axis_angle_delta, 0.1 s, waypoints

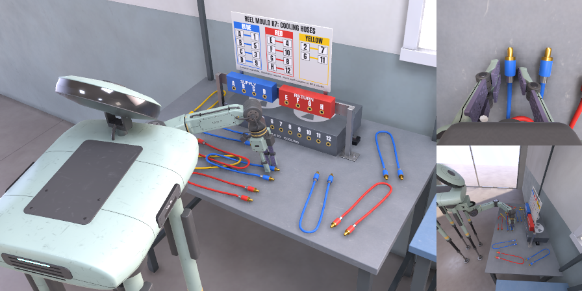R 698 -218 22, -2 -20 -98, -99 12 -1, 30. Base. Camera -675 -620 1210, 73 32 -60, 32 -94 -11

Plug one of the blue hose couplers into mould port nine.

position: 0.1 -0.1 -0.1; rotation: 0.06 0.88 0.48 0.6; gripper: 0.0
base: 0.0 0.0 0.0
